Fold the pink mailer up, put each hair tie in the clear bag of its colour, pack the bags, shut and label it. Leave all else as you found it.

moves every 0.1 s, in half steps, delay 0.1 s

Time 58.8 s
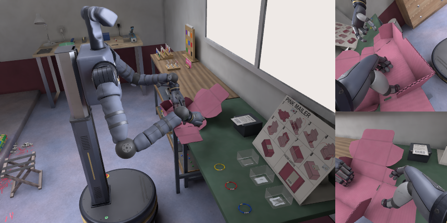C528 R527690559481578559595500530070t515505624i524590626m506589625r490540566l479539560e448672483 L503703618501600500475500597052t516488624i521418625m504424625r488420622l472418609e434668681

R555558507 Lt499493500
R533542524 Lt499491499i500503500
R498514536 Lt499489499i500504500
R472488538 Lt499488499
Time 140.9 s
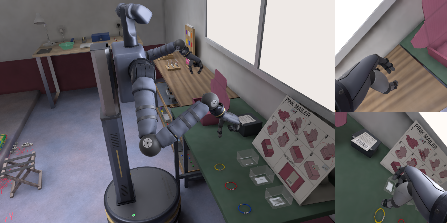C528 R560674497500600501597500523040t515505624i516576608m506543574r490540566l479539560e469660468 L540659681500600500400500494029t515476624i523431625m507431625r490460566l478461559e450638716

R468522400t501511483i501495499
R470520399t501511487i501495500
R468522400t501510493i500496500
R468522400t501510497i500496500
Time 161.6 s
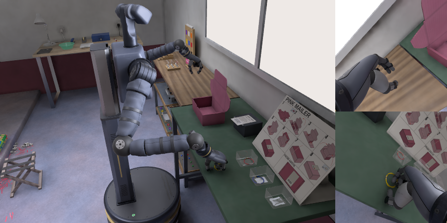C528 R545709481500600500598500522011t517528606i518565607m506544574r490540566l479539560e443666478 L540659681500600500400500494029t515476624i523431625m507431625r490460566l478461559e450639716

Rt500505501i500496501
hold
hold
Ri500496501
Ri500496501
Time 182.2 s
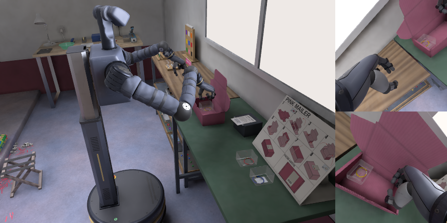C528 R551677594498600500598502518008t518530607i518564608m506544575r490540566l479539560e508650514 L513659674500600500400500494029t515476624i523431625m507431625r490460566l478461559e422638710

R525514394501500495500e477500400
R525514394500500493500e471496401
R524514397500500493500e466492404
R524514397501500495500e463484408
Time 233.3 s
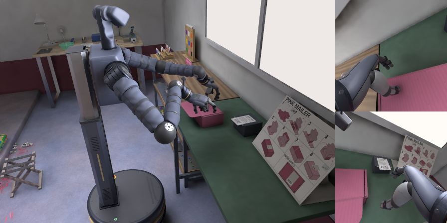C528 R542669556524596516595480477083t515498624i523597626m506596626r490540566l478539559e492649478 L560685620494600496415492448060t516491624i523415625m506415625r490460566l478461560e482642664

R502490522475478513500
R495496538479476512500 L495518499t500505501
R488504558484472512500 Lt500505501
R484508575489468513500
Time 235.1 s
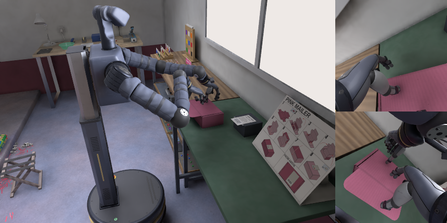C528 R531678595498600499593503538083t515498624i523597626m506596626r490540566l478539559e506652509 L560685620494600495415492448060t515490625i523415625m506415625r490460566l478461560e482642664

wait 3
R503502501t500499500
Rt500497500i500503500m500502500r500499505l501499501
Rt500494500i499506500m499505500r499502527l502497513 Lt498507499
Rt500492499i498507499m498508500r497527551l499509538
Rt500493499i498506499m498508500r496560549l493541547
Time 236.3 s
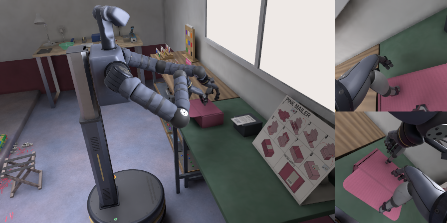C528 R532678595498600499592503538096t515488623i521604625m504606626r487603622l471600604e506652509 L560685620494600495415492448061t515491624i523415625m506415625r490460566l478461560e482642664

Rl501504498
Rt500508502i500497501m500497500r500497500l501499501
R500516500t500510502i500495501m500496500r500495500l500497502
R498534501502500499500t500508501r500495500 L493522500
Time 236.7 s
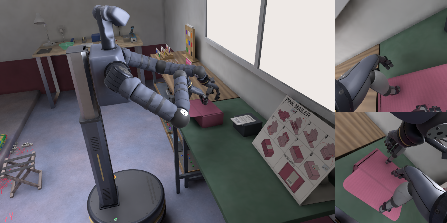C528 R531680595498600499592503538093t515494624i521601626m504603626r488603622l472602604e506653508 L560685620494600495415492448060t515490625i523415625m506415625r490460566l478461560e482642664

R496536500505500490500i500498500m500496500r500495500l500498501 L494524501
R496526500510500478500i500502499m500496500r500495500l500497502 L492526502
R497518499513500471500i500504498m500496500
R499520498514500468500t500504501i500507498m499500500
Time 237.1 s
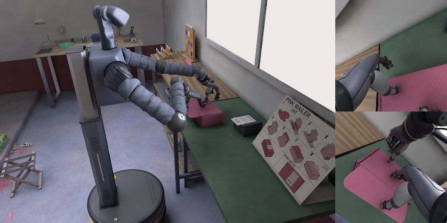C528 R531685596515599506591484538086t514496624i521595627m504598626r488597622l472597606e501657504 L560685620494600495415492448060t516491625i523415625m506415625r490460566l478461560e482642664

R502522499514500468500t501515502i500502500m500498500e474518472
R504522500513500467500t501527501i500495501m500495500e475518473
R510522501514500466500t502536499i500488502m500492500e472520477
R512522500514500468500m500493500 L496526500503500501500t496507499
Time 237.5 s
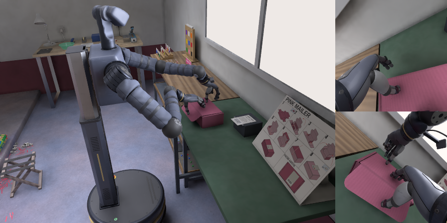C528 R532688596538591516584459535066t515511626i521592628m504593626r488597622l472597606e495661499 L560685620494600495415492448060t516490625i523415625m506415625r490460566l478461560e482642664

R501514497t501515499i500493500 L499518503500500504500t496507499
R490506495499502498500t501503500i500497499m500500499 L507506503498500508500
R487504494499502505500t500490500i500501498m500504500 L521500508497500507500
R480502493499500505500t500486500i500503498 L531494512498500504500t500499500
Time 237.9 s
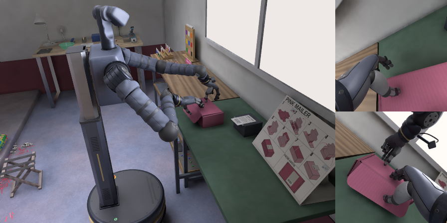C528 R529689595540590517583457534061t515515626i521592627m504592625r488597622l472597606e493663497 L562685621488599493416486448066t513496624i523415625m506415625r490460566l478461560e483641662

R473502490498500504500t500486499 L528498509t502495500
R473500490i500502500m500502500 L522508505
R487500494498500501500t501495499 L513522506
R497500499t501495500i500502500 L507528503
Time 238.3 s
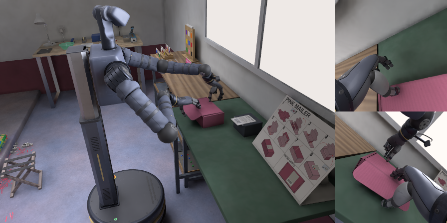C528 R524688593538591516584459535079t515501625i521595626m504595625r488597622l472597606e491664497 L567686622488599492415486449064t514494624i523415625m506415625r490460566l478461560e485639659

Rm500501500 L500526500t502496501
L497526499t502494501
Lt503493501
hold
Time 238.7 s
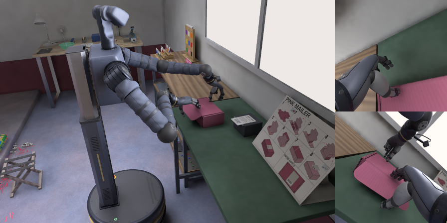C528 R524688593538591515584459535084t515497625i521596626m504596625r488597622l472597606e491664497 L567686622487599491415484449065t513496624i523415625m506415625r490460566l478461560e485639659

Lt504491501
Lt504490501
Lt505490501
Lt505489501
Lt506489501
Lt506488501
L498526501t506488501
Lt507487500
R504506500502500496500 L498526501t507487500
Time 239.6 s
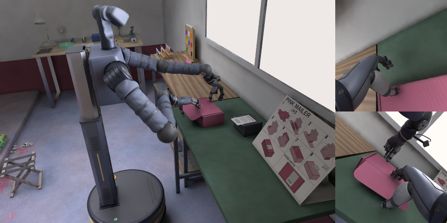C528 R524688593538591515584459535084t515497625i521596626m504596625r488597622l472597606e491664497 L567686622487599491415484449063t513494625i523415625m506415625r490460566l478461560e485639659

R504512500508498486500 Lt507486500
R507516500509498480500e486504485 L496524500
R511512503506498487500 L495524499t507485500
R517508506501498495500 L497524499
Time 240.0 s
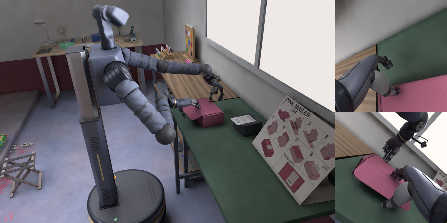C528 R525690594547586520579449533084t515497625i521596626m504596625r488597622l472597606e489665494 L566686622487599491415484449062t514492625i523415625m506415625r490460566l478461560e485639659

R523504507
R525504506502500496500
R522508505506500487500 Lt507487499
R520512507510500478500t499502500
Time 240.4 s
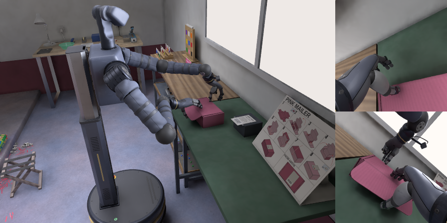C528 R529691595551584521577445533086t516495624i521596626m504596625r488597622l472597606e489665495 L566686622487599491415484449061t515491625i523415625m506415625r490460566l478461560e485639659

R522516505512500474500t499504500
R519516505510500478500t499505500
R512510504507500489500t500506501
Rt501506501
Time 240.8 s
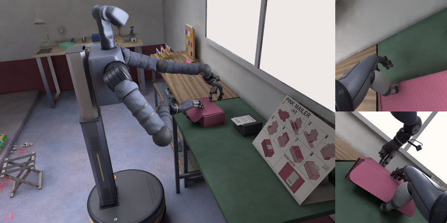C528 R532693596563573527566431529087t514494623i521596626m504596625r488597622l472597606e485668494 L566686622487599491415484449058t516488624i523415625m506415625r490460566l478461560e485639659

Rt501506501 Lt505491500
Rt501507501 Lt505492500
R510496501 L500526500
R513486499500498500500t502506502e515488493 Lt505493501
R518478499498496501500t502506502 L500524500t504494501
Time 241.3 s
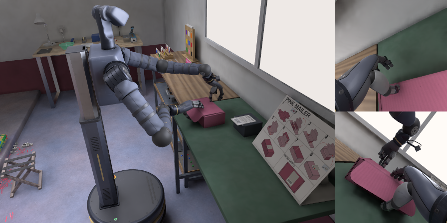C528 R532692596564572528566431529085t514496624i521596626m504597625r488597622l472597606e487667494 L566685622487599491415484449057t516487624i523415625m506415625r490460566l478461560e485639659

R516484500 Lt504496501
Rt500507501 L497528499t503499501
Rt499507501 Lt503502501
R504502502 L505504501500500500500t502504501
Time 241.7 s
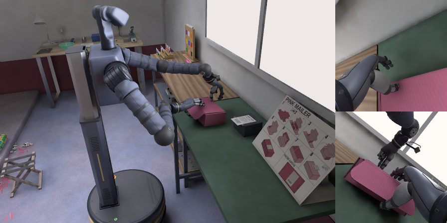C528 R533689595563573528566431530084t517497624i521596626m504597625r488597622l472597606e488665493 L567685622488599491415485449052t517482624i523415625m506415625r490460566l478461560e485639659

Rt498506501 Lt502506501
R503502501t499503501 Lt500507500
Rt499497500 Lt498505499
Rt500496499 L495504499t498505499
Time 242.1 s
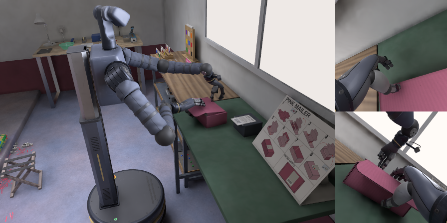C528 R534689596563572528566431530079t515502625i521597626m504597625r488597622l472597606e488666493 L568685623487599491415484449056t518487625i523415625m506415625r490460566l478461560e485639659

Rt500496499 Lt497505499
Lt497504500
R503498501499500503500 L497508499t497504500
R507490500 L492522498503500498500
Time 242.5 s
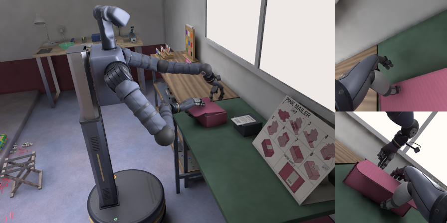C528 R534689596563573528566431530083t515498625i521597626m504597625r488597622l472597606e488665493 L568685622487599491415485449060t516490624i523415625m506415625r490460566l478461560e485639659

R510480501499498505500 L489532497
R514476503496498509500 L488534500
R517474506495500510500 Lt497505500
R523472507493502511500 Lt497507501
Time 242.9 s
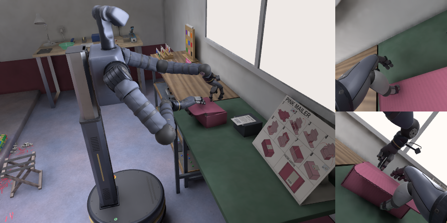C528 R534685596559576528569435532087t515494624i521596626m504597625r488597622l472597606e491663493 L567685622489599491415486449057t516487624i523415625m506415625r490460566l478461560e485639659

R523478507495500510500t499505501 L494534501504500500500
R519488505497500507500t499506501 L494536501t496510501
R514498503t499507502 Lt496513501
Rt499507502 Lt496514501
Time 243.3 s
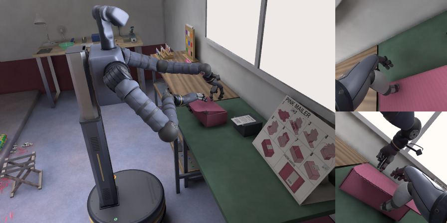C528 R536681596555580525573440534087t515494624i521596626m504597625r488597622l472597606e493661495 L567684622489599491415486449054t516484624i523415625m506415625r490460566l478461560e485639659

Rt499507502 Lt496515500
R507502500t500504501i500496500m500495500r500495500l500499501 L492538502t495517500
R491502493t500502501e499498494 L491534501t495518500
R474500488502502499500i500496500m500495500r500495500l500497501e492502486 L491530501t495518500
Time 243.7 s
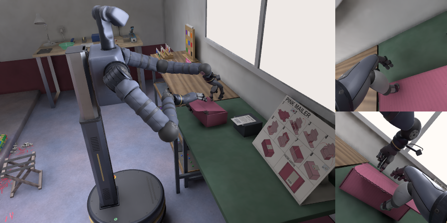C528 R535681596554580525573440534084t515494624i521594626m504594625r488594622l472597606e493661494 L567684622488599491415486449057t516487624i523415625m506415625r490460566l478461560e485639659

R462496483503502493500t500501500i500496500m500495500r500495500l500495502 L491524501504500500500t496515499
R448490480505502485500t501500500i500496500m500495500r500495500l500494502 L491520501
R439484476511504475500i500496500m500495500r500495500l500494501 L493514500t499502499
R440486478514504468500t500499500i500496500m500495500r500495500l500496500e459524483 L496502500503504498500t500496500
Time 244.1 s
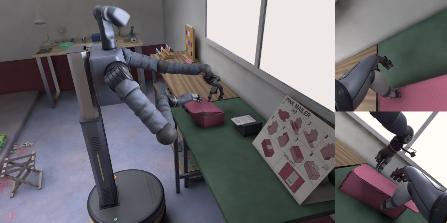C528 R526679592562574527568433530078t515495624i521589626m504588625r488588622l473588610e486665490 L567686622487599492416485448074t512504624i523415625m506415625r490460566l478461560e485640659

R450494483514504466500i500496500m500495500r500495500l500500499e463522489 L497482499502516499500t500494501
R458502488514506466500i500496500m500495500r500495500e465522496 L500466500502526499500t500493501
R462506490516506465500i500496500m500495500r500495500l499503498e467522503 L502464499500530500500t502491501
R468506493515504470500i500495500m500495500r500495500l499503498 L502476499499532503500
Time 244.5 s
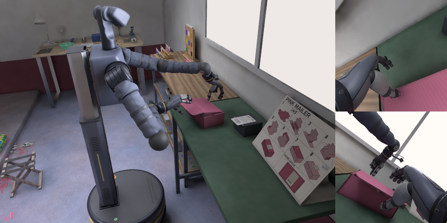C528 R516677589579553531549415520074t515494624i521585626m504582626r488582622l474583611e479670489 L566681622486599495410485460067t513497624i523415625m506415625r490460566l478461560e484637662

R482504497i500495500m500495500r500495500l499508498 L504488495499536503500t502495500
Ri500495500m500495500r500495500 L504498495499536503500
R502502499500500500500i500495500m500495500r500495500 L504502495498536504500
Ri500495500m500495500r500495500 L503500493498536504500
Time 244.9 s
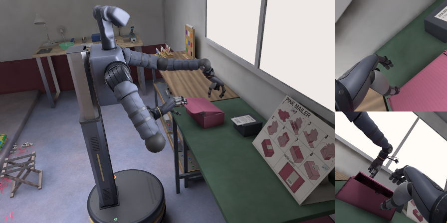C528 R512678588584543532540410515067t515494624i521579626m504576626r488576622l473589609e477671489 L567679621483598498403483485061t515491625i523415625m506415625r490460566l478461560e484636664

R500500500i500495500m500495500r500495500 L501500495499536503500
Ri500494500m500495500r500495500 L501500495499536503500
Ri500494500m500495500r500495500 L503500493499536503500
Ri500494500m500495500r500495500 L503500493499536503500
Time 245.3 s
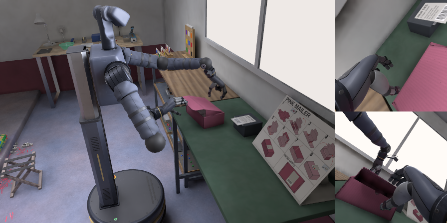C528 R512678588584543532540410515061t515494624i521572626m504570626r488570622l473590609e477671489 L567679620480598503403480513061t515491624i523415625m506415625r490460566l478461560e485635664

Ri500494500m500494500r500495500 L503500493498536504500
Ri500494500m500495500r500495500 L501500495498536504500
Ri500494500m500494500r500495500 L501500495499536503500
Ri500494500m500494500r500495500 L503500493500536504500
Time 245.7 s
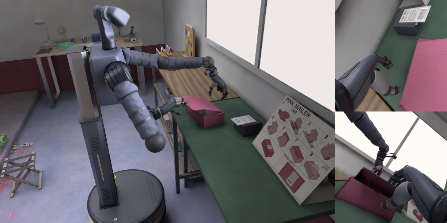C528 R513678588584543532540410515054t515494624i521565626m504563626r488564622l473590609e477671489 L568679619479597508411478539061t515491624i523415625m506415625r490460566l478461560e486634662

Ri500494500m500494500r500495500 L503500493500536504500e513482483
Ri500494500m500494500r500495500 L503500493499536503500
Ri500494500m500494500r500495500 L502500496499536503500
Ri500494500m500494500r500495500 L501500495498536504500
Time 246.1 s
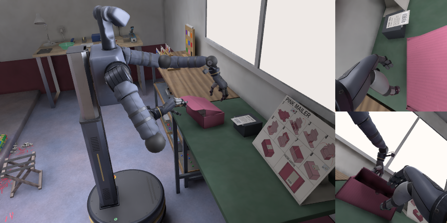C528 R513678588584543532540410515047t515494624i521557626m504556626r488558622l473590609e477671489 L568679618479597514425475562061t515491624i523415625m506415625r490460566l478461560e489630657

Ri500495499m500498499r500494500 L500500493499536503500
Rt500507501m500499499 L501500495499532503500
Rt500501500i500498500m500499500r500498500l500499500
Rt500504499i500499500r500499500l500496500 L500500500500504500500
